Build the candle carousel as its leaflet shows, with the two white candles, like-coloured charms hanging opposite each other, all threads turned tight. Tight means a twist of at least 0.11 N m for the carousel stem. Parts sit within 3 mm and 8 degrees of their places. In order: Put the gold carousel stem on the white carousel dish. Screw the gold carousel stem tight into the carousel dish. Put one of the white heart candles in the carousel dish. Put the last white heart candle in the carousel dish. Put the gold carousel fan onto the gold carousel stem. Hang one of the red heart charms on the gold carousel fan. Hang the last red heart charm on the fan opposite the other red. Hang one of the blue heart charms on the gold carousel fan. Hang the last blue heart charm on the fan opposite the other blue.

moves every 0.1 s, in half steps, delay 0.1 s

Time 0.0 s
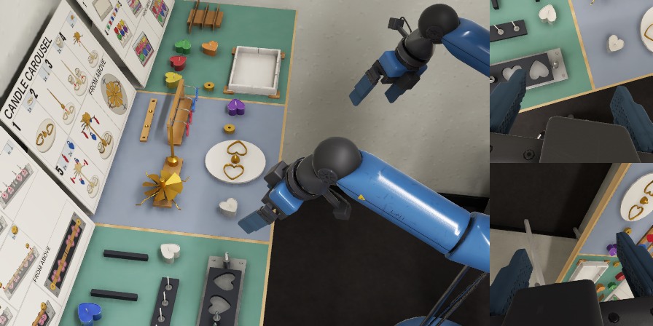C545 R573738537462591514416471455094e667703498 L511738458453583531552497585094e609704405

hold
B502498501
B506494505
B512488510
B518482515
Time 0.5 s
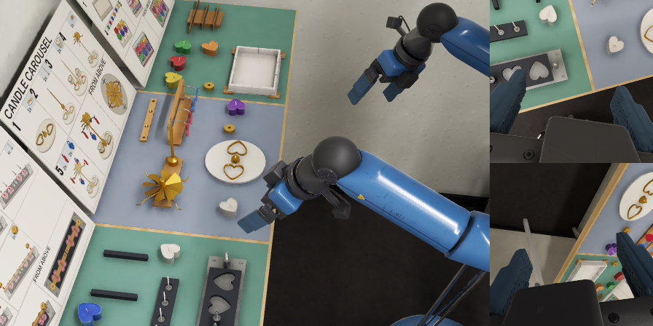C545 R571738539461591513416472453094e666703502 L510738459453583531551497586094e609704409

B523477520
B528473524
B532469527
B536466530
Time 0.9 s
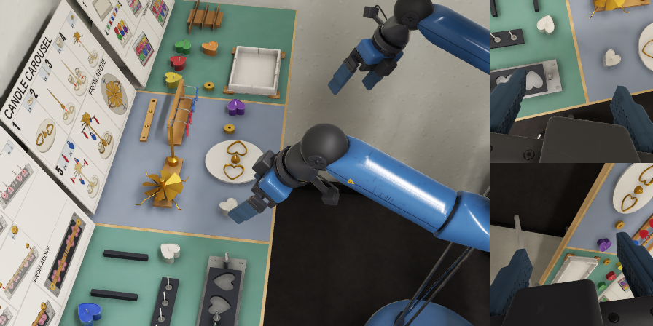C545 R559738550461591510420471447094e656703520 L504738466451583527544497590094e606704422

B538464532
B539462533
B540461534
B540462533
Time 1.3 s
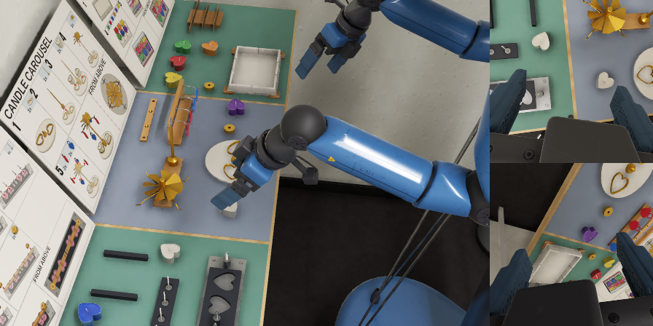C545 R541738564460591506426471439094e640703543 L495738474448583522535497594094e601704441

B539463532
L500500498 B537465531
B533468528
B529472525
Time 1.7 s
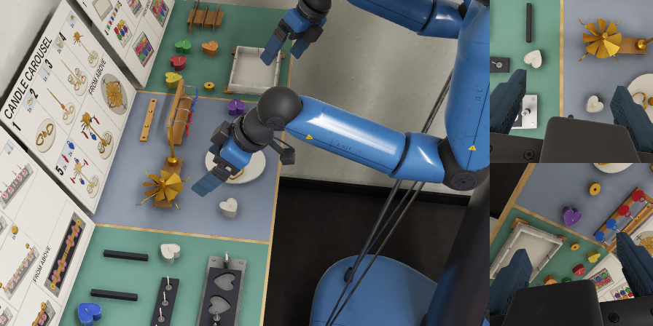C545 R522739575460591502432471433094e623703564 L485738482447583516526498597094e594704459

B525476521
B520481517
B514486512
B508491507
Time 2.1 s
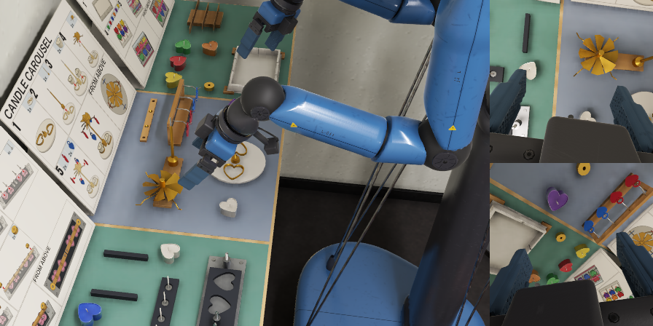C545 R511739581460591500436471429094e613703575 L479738485446583513521498598094e589704468

hold
hold
R505510476486526501500 L501500514516476491500
R506528458472552502460 L494504534529450482476
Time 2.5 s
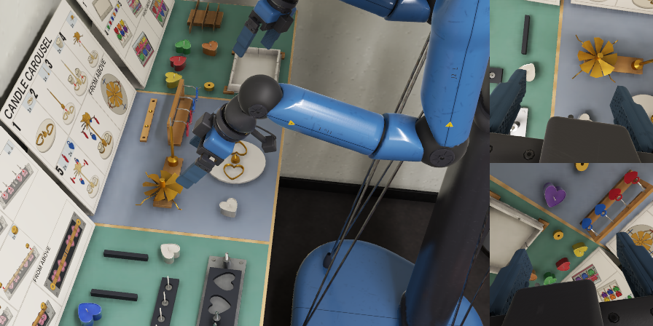C545 R511740579459591499430468436094e612702576 L479738486447584513512492599094e587704469

R503538450464564502460 L489506549537436478500
R501542446460572500460 L487506555541428476500
R505544442456576497500 L487504557543422478500
R509542439454576497500 L489504555543422480500
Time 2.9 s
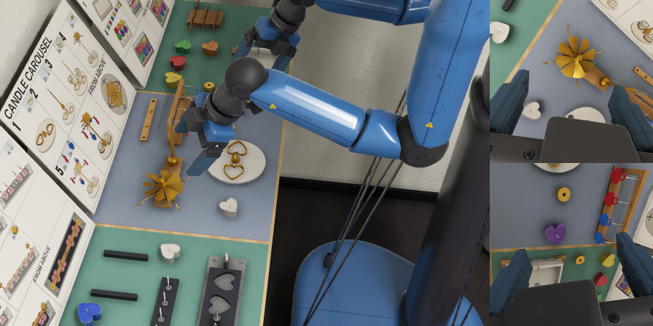C545 R511749567458590495410457492083e615702580 L476739498455588512457467584075e578705470

R508540437454574497460 L491504553543422482500
R506538438454574497460 L489502553541422482500
R504540438454574499460 L487504553539422482500
R503540440452572501460 L487504555539420482500
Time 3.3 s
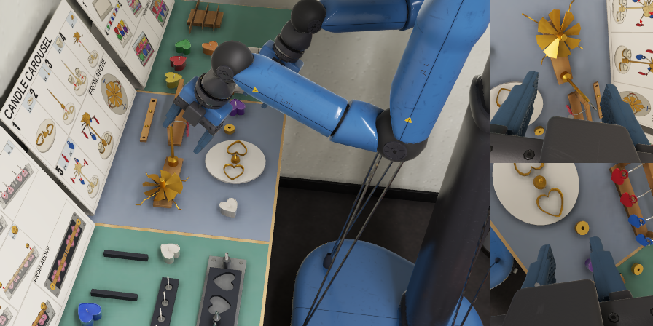C545 R513758553454588489424467555025e615702584 L474740510460591515415458531070e570704474

R503538444450568503500 L487504555537422482500
R503534446452564505500 L489504553535422480500
R501528456460552506500 L489504551533422478500
R502518466468536506500 L489502551531422478500
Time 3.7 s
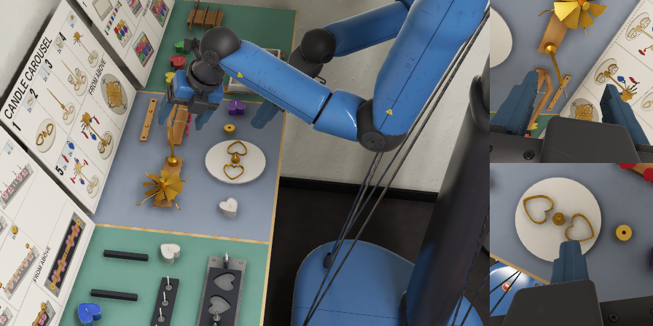C545 R513766541445582484460491591000e614701589 L471741522465592516410472466070e562703478

R501510480478522503500 L492502541525434481500
R499506490488512503500 L496502530517452485500
L497502518510472491500
L499500510504486496500
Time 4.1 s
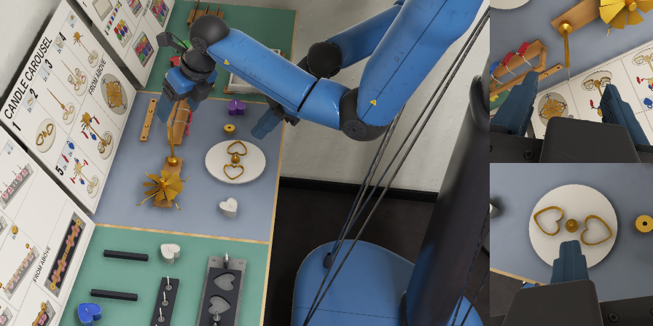C545 R513768538441579482471500596000e613701590 L469742529470594516428489431070e556701482

L500500504502494498500
hold
hold
L494522504491500482460
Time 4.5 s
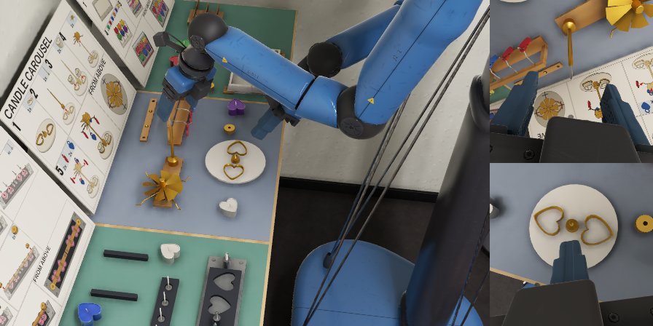C545 R513768538441579482471500596000e613701590 L469742530470594516430490429070e556701483

L486548509482500467500
L483560511480502463500
L484566509482502467500
L490564505489500479500
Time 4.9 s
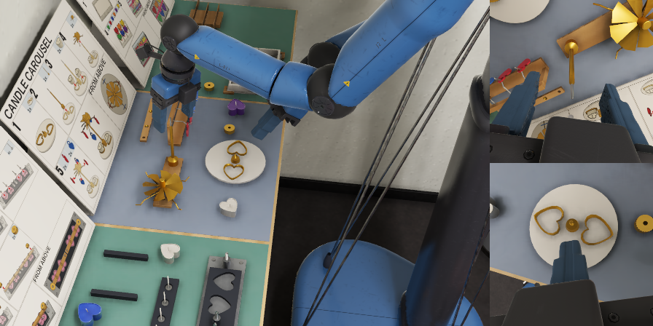C545 R513768538441579482471500596000e613701590 L466755532496600502428498431053e539692492

L500562500495500490500
L504552500
L504536500500500500470
L500518500
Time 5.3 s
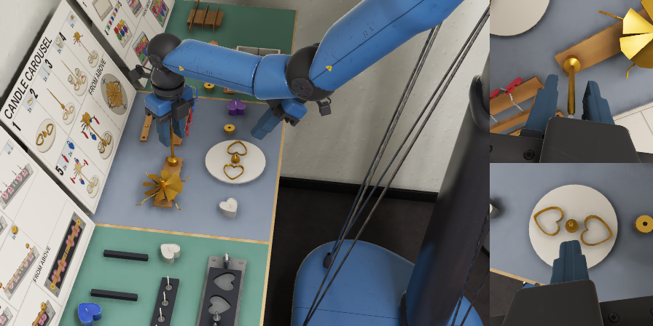C545 R513767538441579482471500596000e613701590 L466767532501600500428500431016e534689495

R500500500
L500504500
hold
hold
R500520500 L500484502502500502500
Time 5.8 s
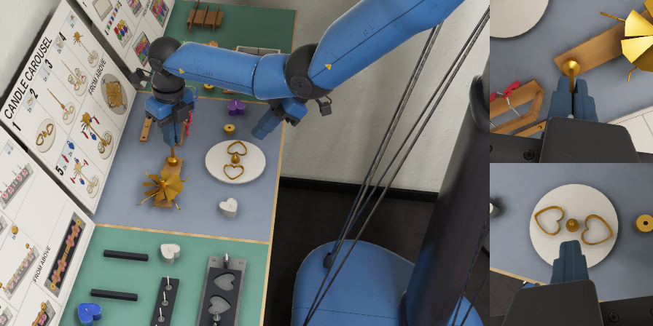C545 R513768538441579482471500596000e613701590 L466767532501600500428500431006e533688495

R500540500 L502464502
R500546500 L514454503
R502544500 L532458504500504500500
R504532500 L562476506500508500500
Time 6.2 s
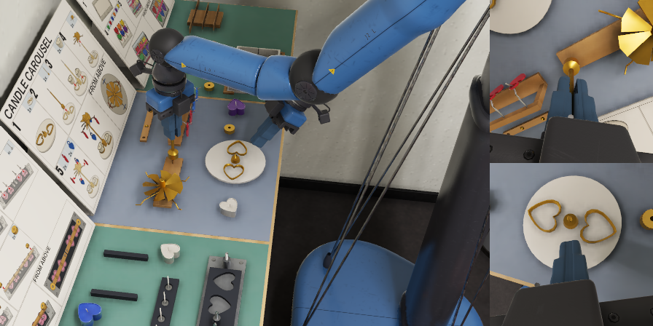C545 R513776538441579482471500596000e611702588 L468760532500600501428500431006e539692493

R504520500 L587492509500510500500
R502514498 L599500510500512500500
R500512498 L597502509500512500500
R498510500 L587502507500512498500
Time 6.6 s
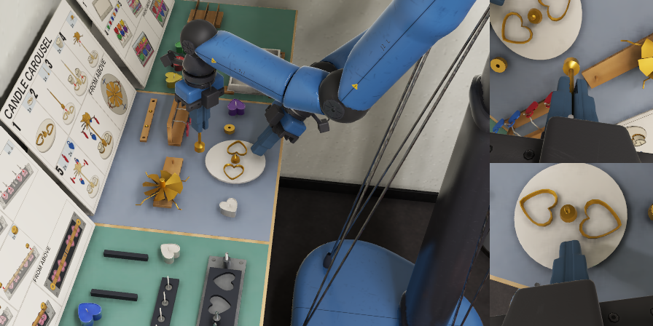C545 R513781538441579482471500596000e609702588 L487758534499600501422499437006e555700487

R500510502 L575504508500510498500
R500506500 L550508507500506498500
L524512503
L508512502500502500500
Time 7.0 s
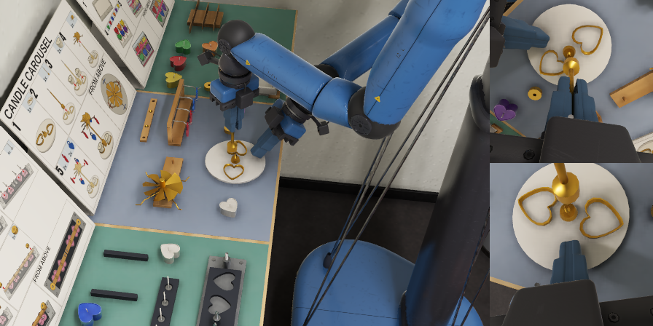C545 R513782538440578482471500596000e609702587 L501759536499600501418500442006e563702484

L500510500
hold
hold
hold
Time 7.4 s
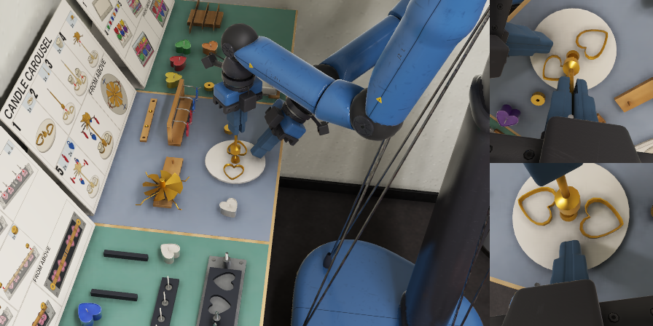C545 R513782538440578482471500596000e609702588 L502761536499600501418500443006e563702484

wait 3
L498500500
hold
hold
L500502496
L500506494500500498500
L500510496
L498512498
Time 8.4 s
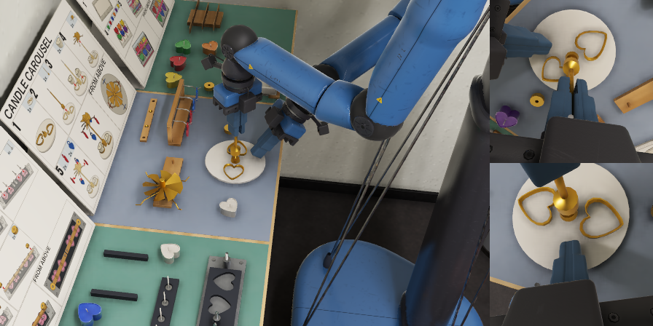C545 R513782538440578482471500596000e609702588 L502762535500600500418500443006e563702483

L498512500
L500510500500508500500
L498508498500548500500
L498504498500592500500
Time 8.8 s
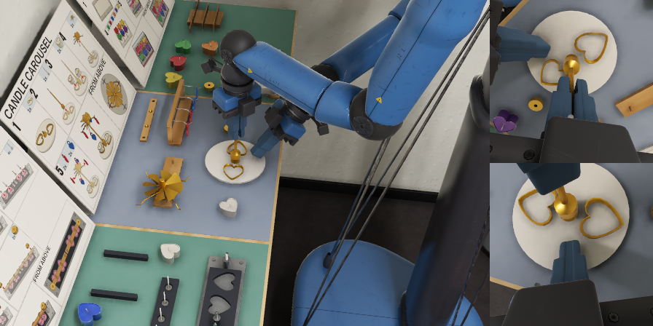C545 R513782538440578482471500596000e609702588 L502764535500600500414500450007e563702483

L498500500500612500500
L498500500500616500500
L498500500500616500500
L498500500500614500500
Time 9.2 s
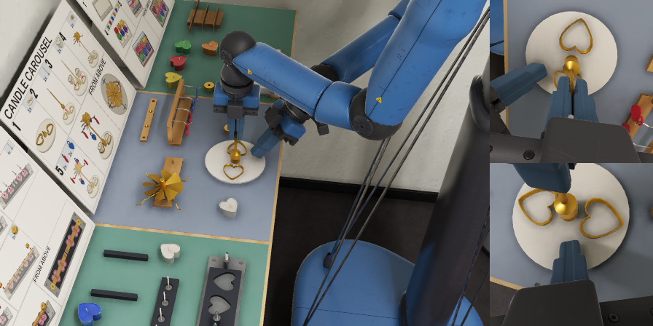C545 R513782538440578482471500596000e609702588 L501765535500600500405500532006e563702484

L498500500500614500500
L498500502500616500500
L498500502500616500500
L498500502500616500500
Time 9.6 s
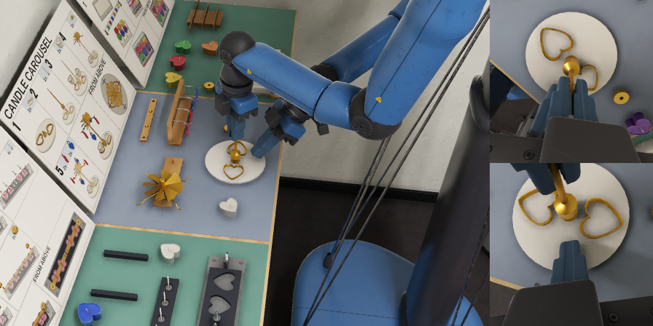C545 R513782538440578482471500596000e609702588 L501765535500600500465500594006e562702484

L498500502500614500500
L500500502500616500500
L500500502500616500500
L500500502500616500500
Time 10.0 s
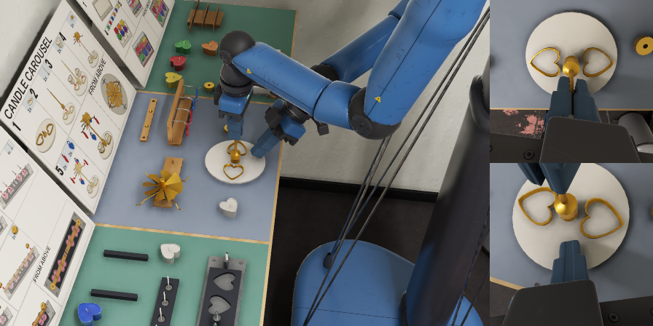C545 R513782538440578482471500596000e609702588 L501765535500600500551500586007e562702484

L500500502500616500500
L500500500500614500500
L500500500500616500500
L500500500500616500500
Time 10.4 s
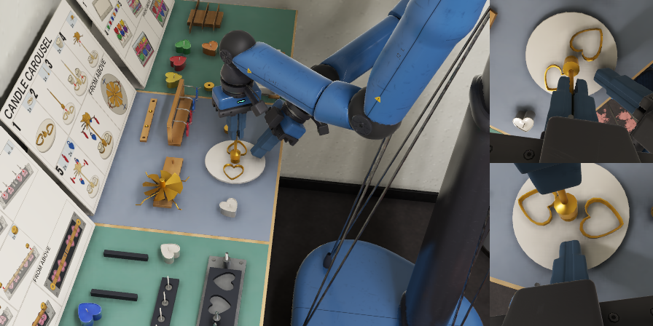C545 R513782538440578482471500596000e609702588 L501765535500600500599500515007e562702484

L500500500500616500500
L500500500500616500500
L500500500500614500500
L500500498500614500500
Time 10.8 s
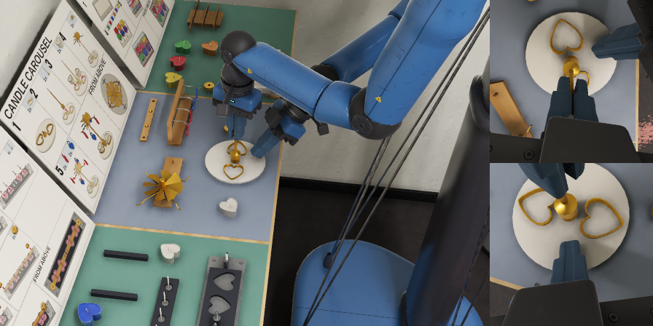C545 R513782538440578482471500596000e609702588 L502765535500600500573500432007e562702484

L500500498500616500500
L500500498500616500500
L498500498500616500500
L498500498500608500500
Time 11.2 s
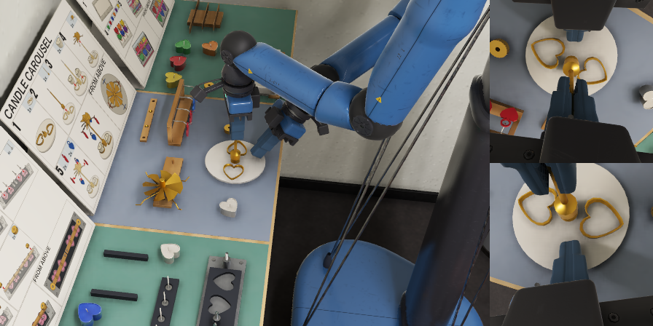C545 R513782538440578482471500596000e609702588 L502765535500600500493500400007e563702484

L498500500500566500500
L498500500500522500500
hold
hold
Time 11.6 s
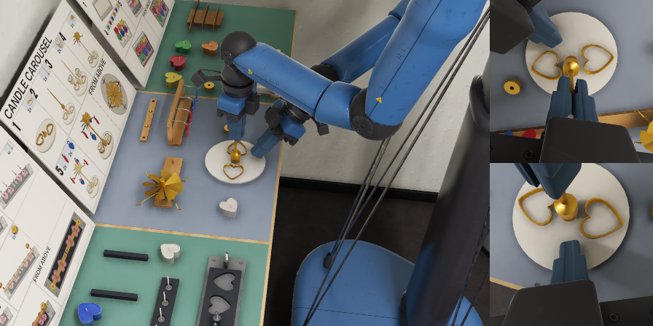C545 R513782538440578482471500596000e609702588 L502765535500600500454500411007e563702484

L498500500500500500510
L498500500500500500509
hold
hold
L500500500500492500500
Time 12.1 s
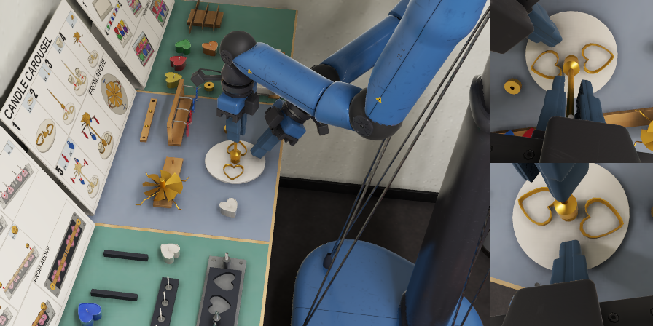C545 R513782538440578482471500596000e609702588 L501765535500600500454500411016e563702484

L500500500500450500500
L500500500500406500500
L500500500500388500500
L500500500500386500500
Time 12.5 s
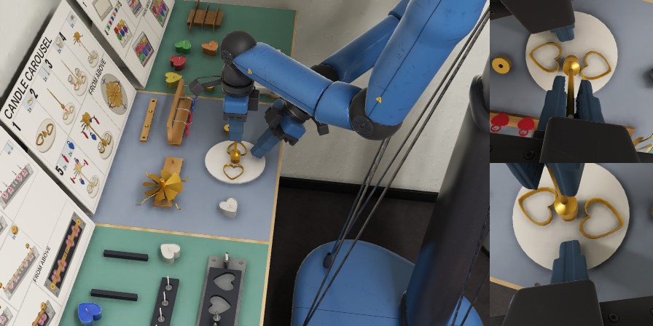C545 R513782538440578482471500596000e609702588 L502765535500600500512500401016e563702484

L500500500500384500500
L498500500500384500500
L498500500500384500500
L498500500500384500500
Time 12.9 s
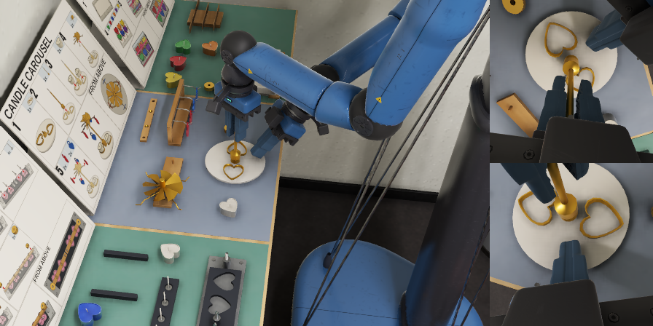C545 R513782538440578482471500596000e609702588 L502765535500600500585500447016e563702484

L500500500500384498500
L500500500500386498500
L498500500500386500500
L498500500500384500500
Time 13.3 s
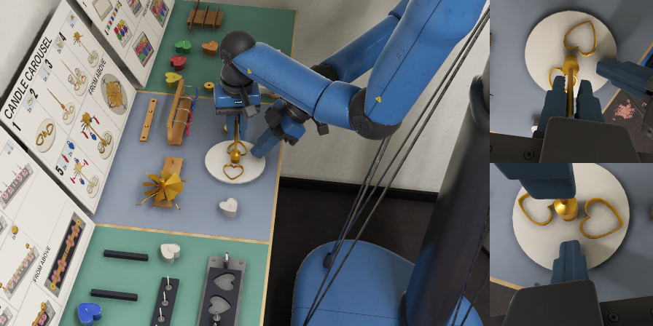C545 R513782538440578482471500596000e609702588 L501765535500600500595500533016e562702484

L500500500500384500500
L500500498500384500500
L500500500500386500500
L498500500500386500500
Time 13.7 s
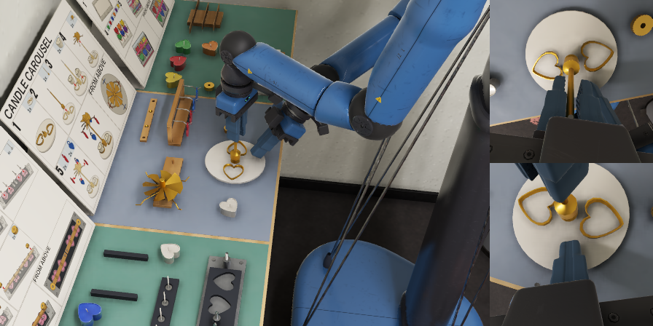C545 R513782538440578482471500596000e609702588 L502765535500600500534500594016e563702484

L498500500500384500500
L498500500500384500500
L500500500500384500500
L500500500500384500500
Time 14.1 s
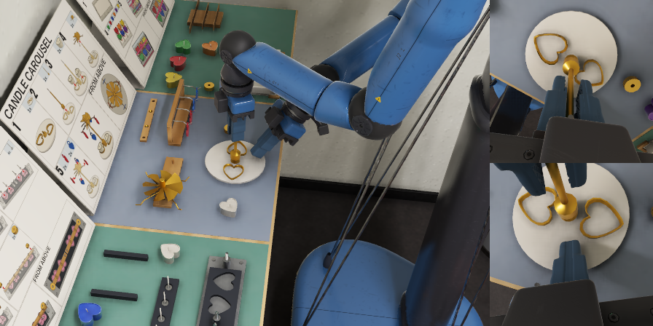C545 R513782538440578482471500596000e609702588 L501765535500600500448500585016e562702484

L500500500500386500500
L498500500500386500500
L498500500500384500500
L498500500500384500500
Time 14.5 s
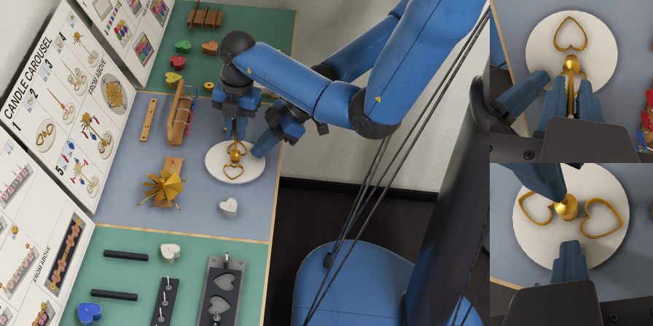C545 R513782538440578482471500596000e609702588 L501765535500600500401500513016e562702484

L500500500500384500500
L500500500500392500485
L500500500500434500500
hold
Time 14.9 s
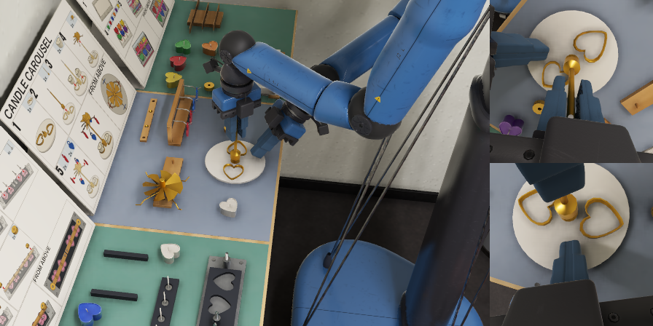C545 R513782538440578482471500596000e609702588 L501765535500600500418500443016e562702484

L498500500500498500500
hold
hold
L500500500500508500500
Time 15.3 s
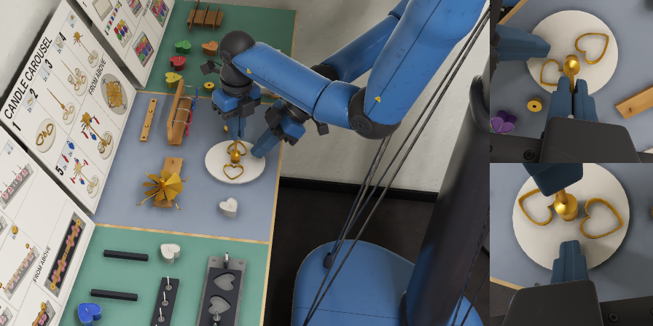C545 R513782538440578482471500596000e609702588 L501765535500600500418500443006e562702484

L500500500500550500500
L500500500500594500500
L498500500500612500500
L498500500500614500500
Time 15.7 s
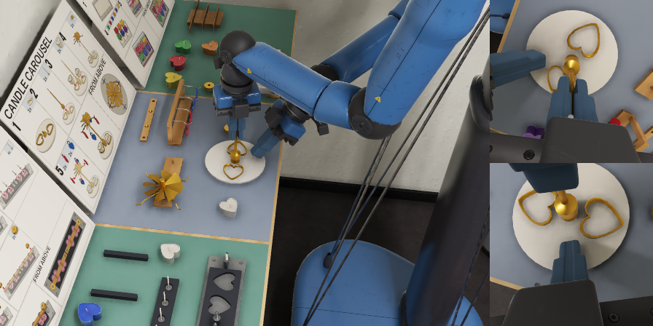C545 R513782538440578482471500596000e609702588 L501765535500600500400500499006e562702484

L498500500500614500500
L498500500500616500500
L498500500500616500500
L498500500500616500500
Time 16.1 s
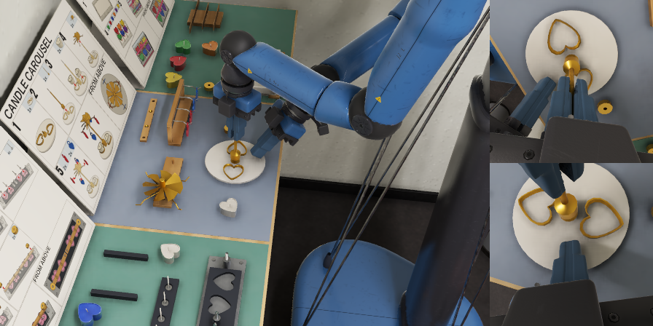C545 R513782538440578482471500596000e609703588 L502765535500600500436500577006e562702484

L498500500500616500500
L498500500500616500500
L498500500500616500500
L496500500500614500500
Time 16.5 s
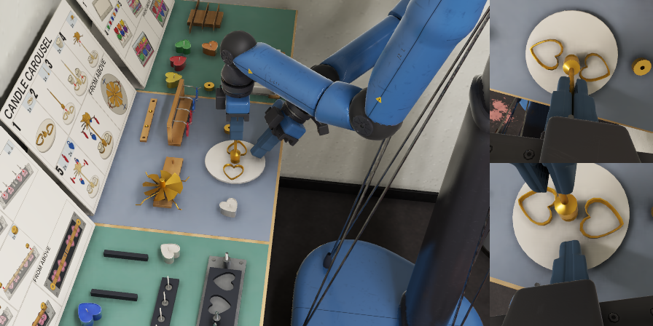C545 R513782538440578482471500596000e609702588 L502765535500600500520500598006e563702484

L496500502500614500500
L498500502500616500500
L498500502500616500500
L498500502500616500500
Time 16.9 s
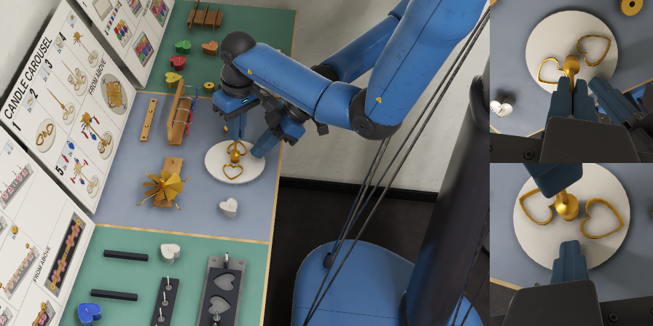C545 R513782538440578482471500596000e609702588 L501765535500600500589500546006e562702484

L498500502500616500500
L500500502500616500500
L500500502500616500500
L500500502500614500500
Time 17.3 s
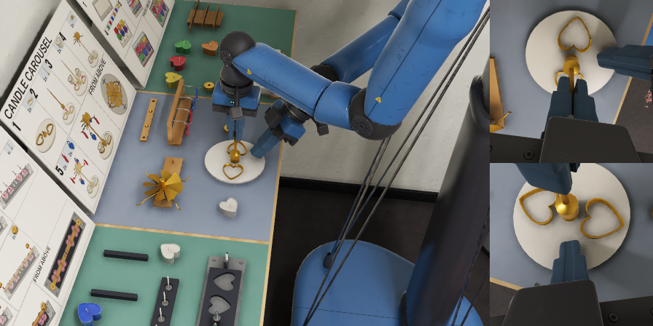C545 R513782538440578482471500596000e609703588 L501765535500600500592500460006e562702484

L500500502500616500500
L500500502500616500500
L500500500500616500500
L502500500500616500500
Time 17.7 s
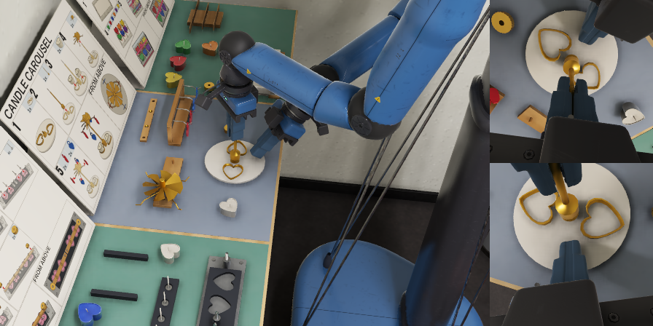C545 R513782538440578482471500596000e609703588 L501765535500600500526500403006e562702484

L502500500500616500500
L502500500500606500500
L502500500500566500500
hold
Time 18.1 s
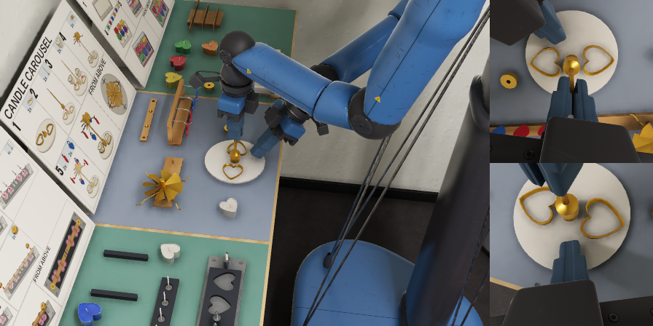C545 R513782538440578482471500596000e609702588 L501765535500600500455500411006e562702484

hold
L500500500500500500500
hold
L502500500500500500510
L502500500500500500509
hold
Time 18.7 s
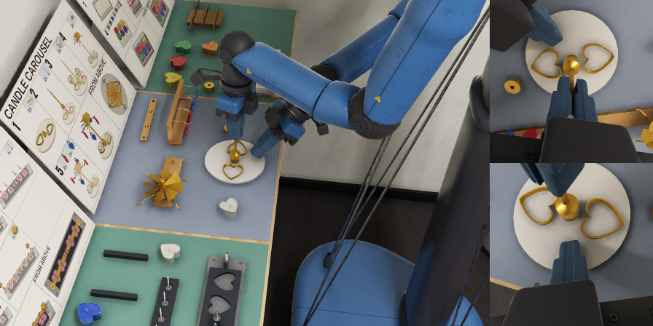C545 R513782538440578482471500596000e609702588 L501765535500600500454500411006e562702484

hold
L500500500
hold
L498500500500490500500
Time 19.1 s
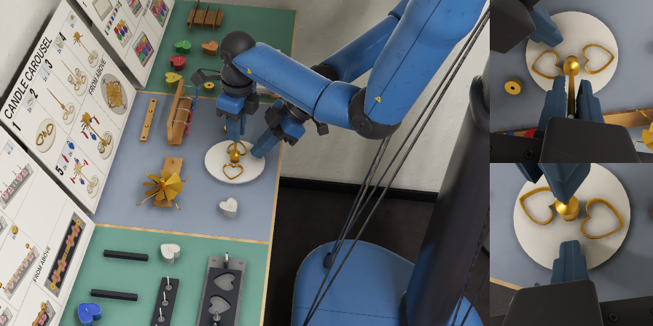C545 R513782538440578482471500596000e609703587 L501765535500600500454500411015e562702484

L498500500500450500500
L500500500500406500500
L500500500500388500500
L500500498500386500500
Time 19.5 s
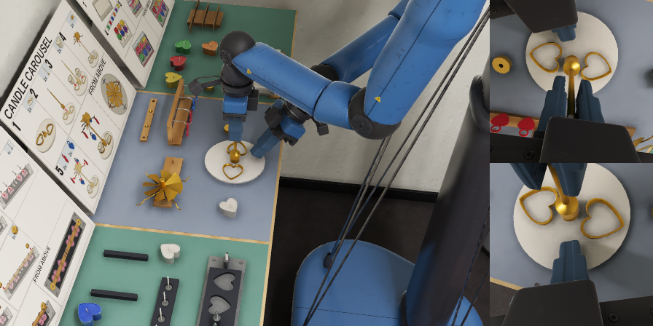C545 R513782538440578482471500596000e609703587 L501765535500600500512500401015e562702484

L500500498500386500500
L500500500500384500500
L500500500500384500500
L500500500500384498500
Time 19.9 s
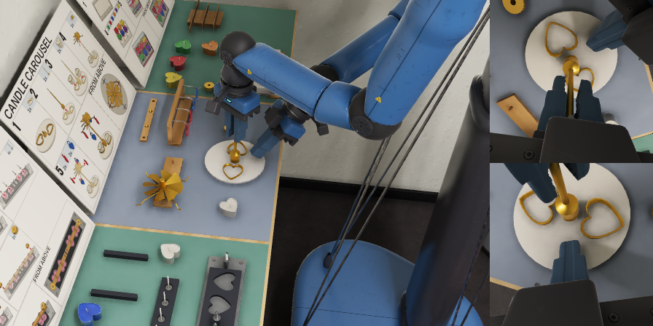C545 R513782538440578482471500596000e609703587 L501765535500600500585500447015e562702484

L500500500500384498500
L500500500500384500500
L500500500498386500500
L500500500498386500500
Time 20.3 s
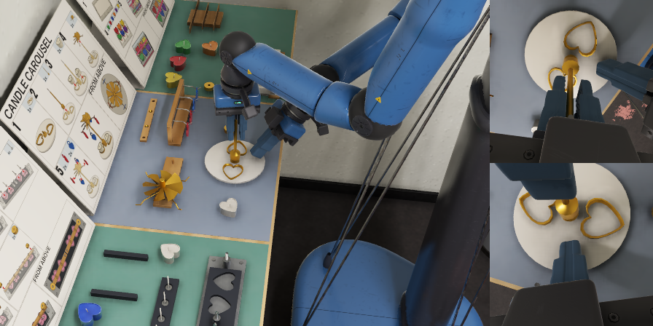C545 R513782538440578482471500596000e609703588 L502765535500600500594500533015e562702484

L498500500500384500500
L498500500500384500500
L500500500500384500500
L500500500500386500500
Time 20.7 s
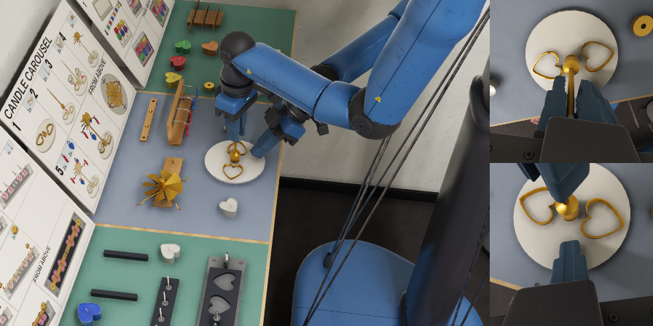C545 R513782538440578482471500596000e609703587 L501765535500600500534500594015e562702484

L500500500500384500500
L500500500500384500500
L500500500500384500500
L500500500500384500500
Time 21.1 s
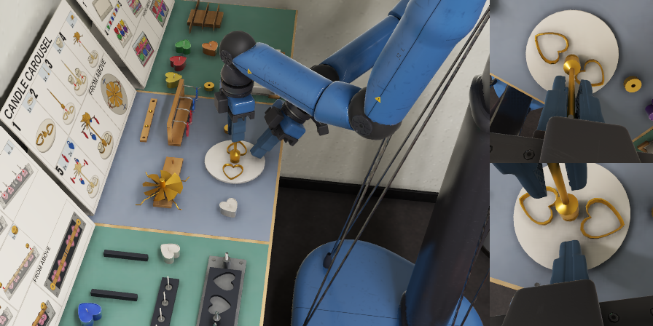C545 R513782538440578482471500596000e609703588 L502765535500600500448500585015e562702484

L500500500500386500500
L500500500500384500500
L500500500500384500500
L500500500500386500500
